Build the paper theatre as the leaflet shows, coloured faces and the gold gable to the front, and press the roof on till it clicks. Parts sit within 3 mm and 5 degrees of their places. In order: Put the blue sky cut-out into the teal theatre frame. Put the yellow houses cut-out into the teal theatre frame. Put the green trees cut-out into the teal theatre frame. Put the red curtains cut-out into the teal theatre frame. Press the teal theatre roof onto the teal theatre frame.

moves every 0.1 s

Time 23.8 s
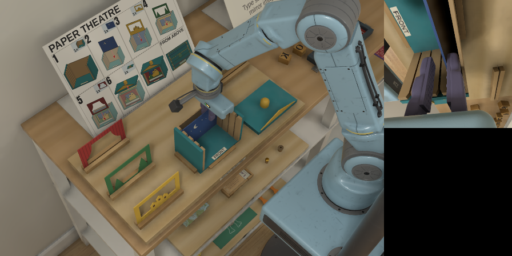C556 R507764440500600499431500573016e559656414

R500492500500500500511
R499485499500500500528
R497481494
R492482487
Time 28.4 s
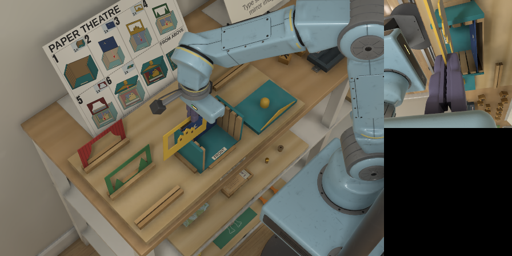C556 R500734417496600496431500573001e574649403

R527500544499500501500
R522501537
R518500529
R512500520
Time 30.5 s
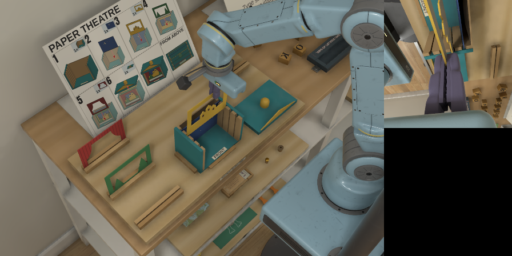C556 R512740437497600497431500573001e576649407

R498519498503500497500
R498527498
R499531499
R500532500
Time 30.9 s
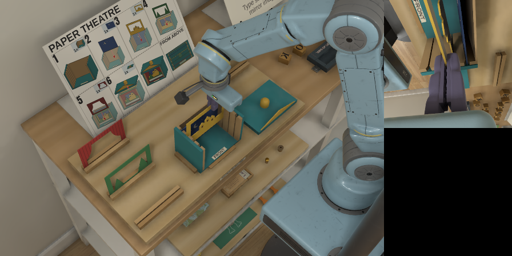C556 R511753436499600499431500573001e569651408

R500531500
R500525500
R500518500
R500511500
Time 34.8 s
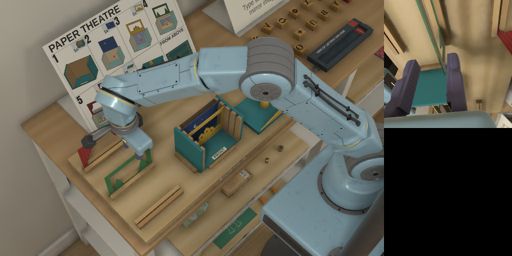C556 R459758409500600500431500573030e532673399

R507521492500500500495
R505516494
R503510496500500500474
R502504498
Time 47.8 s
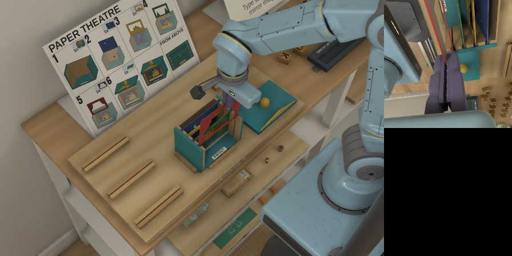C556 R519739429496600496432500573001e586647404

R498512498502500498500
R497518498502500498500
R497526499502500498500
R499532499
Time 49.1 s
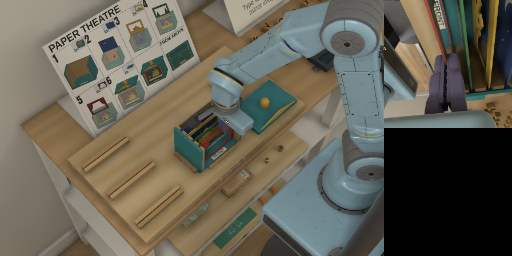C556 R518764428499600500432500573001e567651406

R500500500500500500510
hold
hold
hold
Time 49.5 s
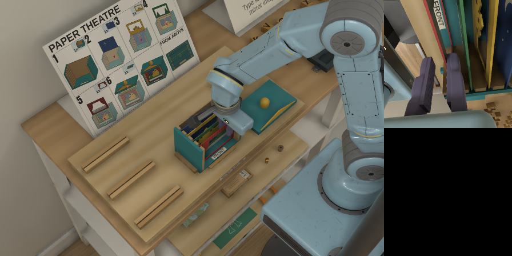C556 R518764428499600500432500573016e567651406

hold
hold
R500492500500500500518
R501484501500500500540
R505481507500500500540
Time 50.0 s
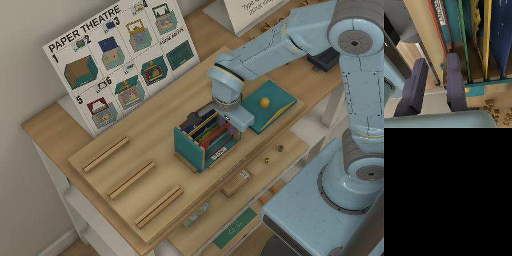C556 R519760428499600500432499573025e570650406

R510482515500500500535
R519489528
R527497539
R529505543
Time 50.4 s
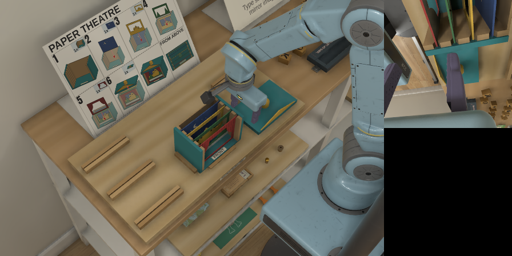C556 R526755440499600500431499573060e577649409

R530510544500500499500
R529517542
R526523539
R524523535
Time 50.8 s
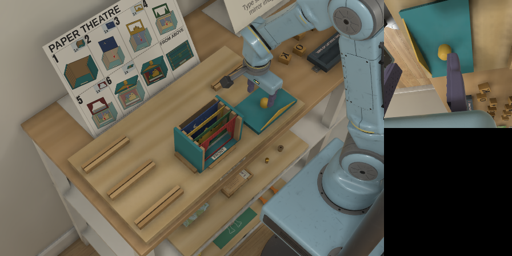C556 R540764460500600500431500573060e574651417

R520519529
R514513520
R508508513
R504503505
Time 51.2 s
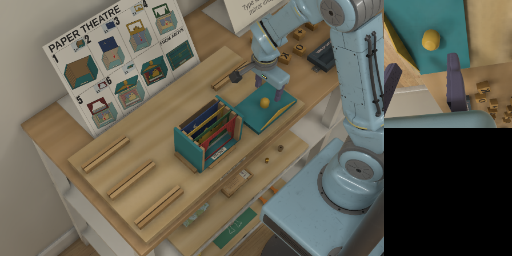C556 R546769467500600500432500573060e571653424

R501501501
hold
hold
R501506499500500500497
R502513498500500500492
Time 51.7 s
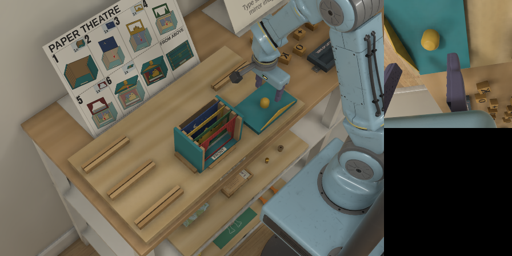C556 R546770467500600500432500573060e570654425

R504520496
R504524495500500500496
R503523496
R502520497
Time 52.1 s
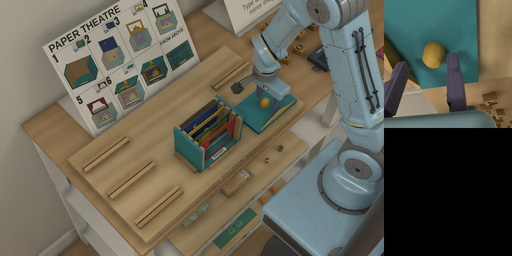C556 R547778466500600500432500573048e565657430

R501513498
R501507499499500500460
R501503499499500500460
R501501499500500500460
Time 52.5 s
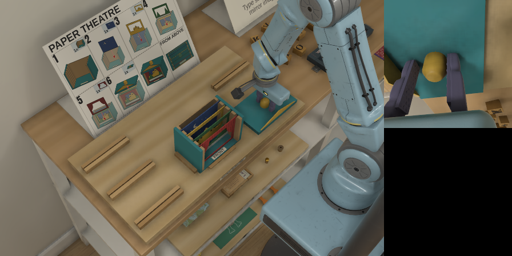C556 R548783465500600500432500573030e563659434

R501500499500500500470
hold
hold
hold
hold
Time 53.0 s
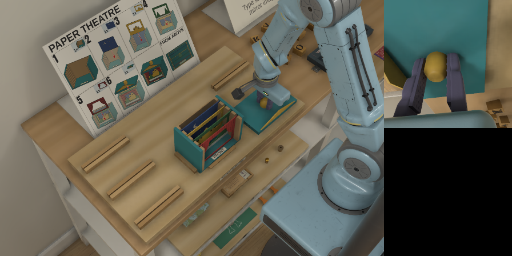C556 R548783465500600500432500573024e563659433

R500495500
R500488500
R500477500
R498466499
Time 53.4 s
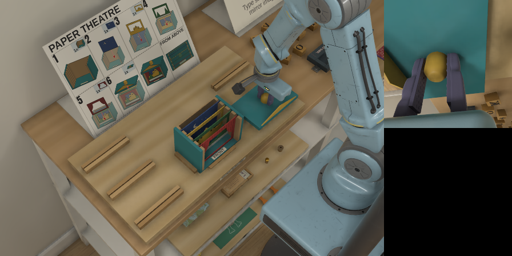C556 R548776465500600500432500573024e566656429

R496456496
R493452493501500500500
R486455486
R479461480
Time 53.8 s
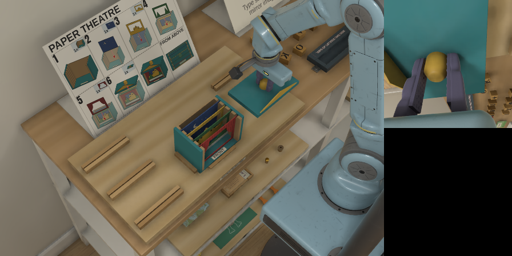C556 R544756460499600500432499573024e579649416

R471476473
R465489466
R462498463
R462501463
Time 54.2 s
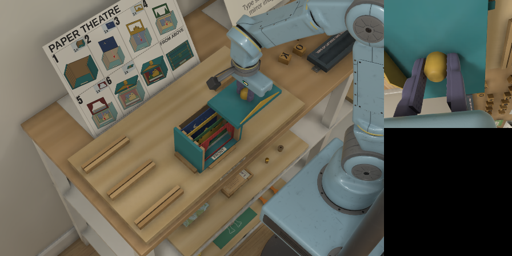C556 R528752446500600500432500573024e580648410

R464501464
R465501465
R470501470
R476500476
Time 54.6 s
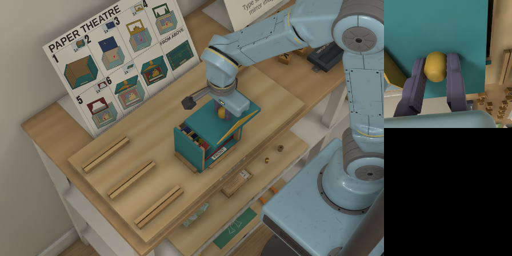C556 R515752433500600500431500573024e573650407

R484500484
R490500491
R496500496
R499500499
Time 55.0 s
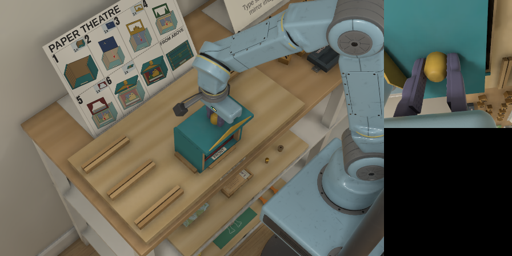C556 R511752429500600500431500573024e570650406

R500500500
hold
R499500501
R496502504
R492504508
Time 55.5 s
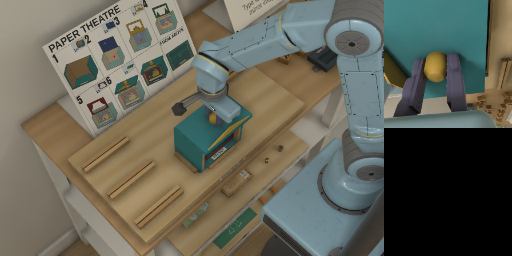C556 R509753430500600500431500573024e569651406

R491505509
R493505508
R496505504
R499505501
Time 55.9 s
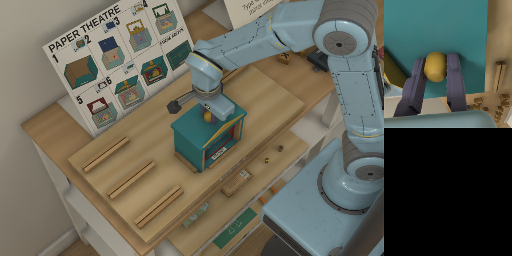C556 R507755432500600500431500573024e565652407

R500505500
R500506500
R500507500
R500508500
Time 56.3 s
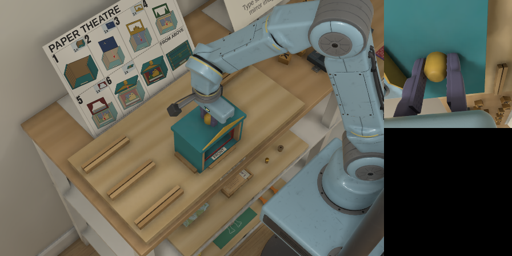C556 R507757432500600500431500573024e563653408

R500508500
R500510500
R500512500
R500512500
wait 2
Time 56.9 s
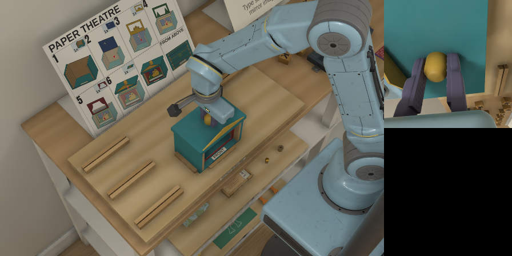C556 R507758432500600500431500573024e562653408

R500507500500500500500
R500502500
R500499500
R500496500
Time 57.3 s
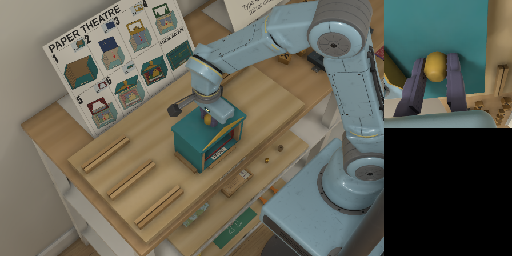C556 R507758432500600500431500573024e563654408

R500495500
hold
hold
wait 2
R500502500
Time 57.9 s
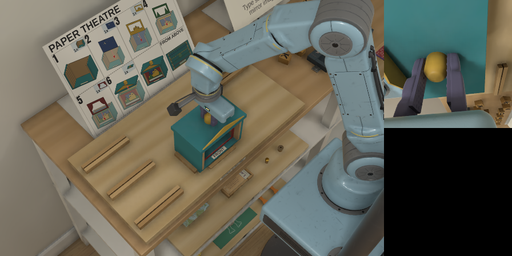C556 R507757432500600500431500573024e563653408

R500504500500500500515
hold
hold
hold
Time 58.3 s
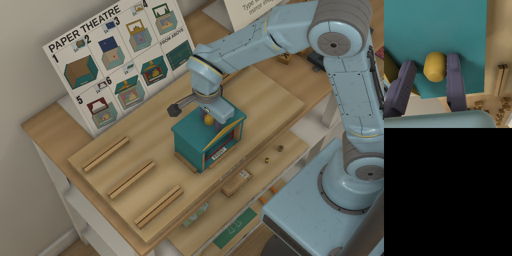C556 R507758432500600500431500573040e562653408

hold
R499494501
R498485502500500500528
R499472501
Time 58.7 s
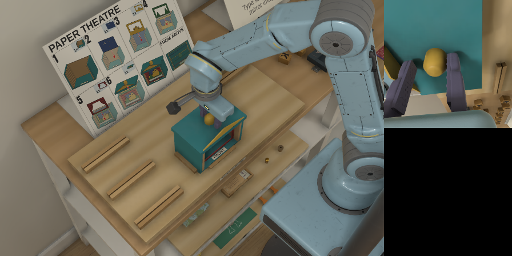C556 R506755433500600500431500573040e564653408

R500462500500500500532
R500462500
R500468500
R500478500
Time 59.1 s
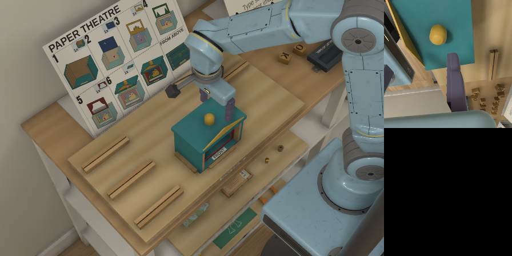C556 R506741433499600499431500573072e573650406

R500486500
R499494500
R500499500
hold
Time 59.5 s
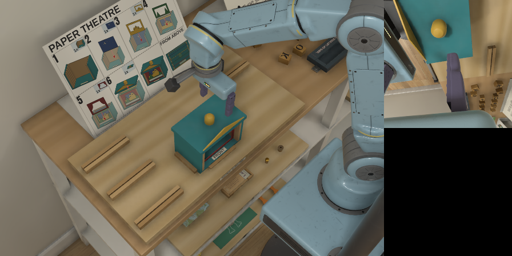C556 R506736433500600500431500573072e574649406

hold
hold
hold
hold
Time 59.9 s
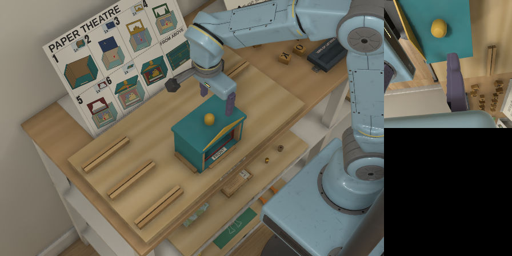C556 R506736433500600500431500573072e574649406

hold
hold
hold
hold
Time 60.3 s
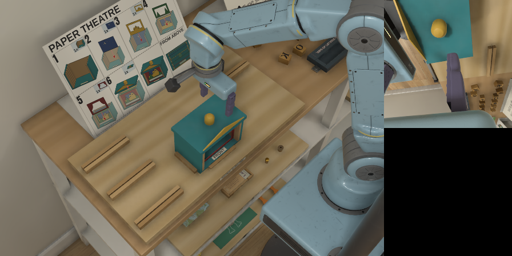C556 R506736433500600500431500573072e574649406

done
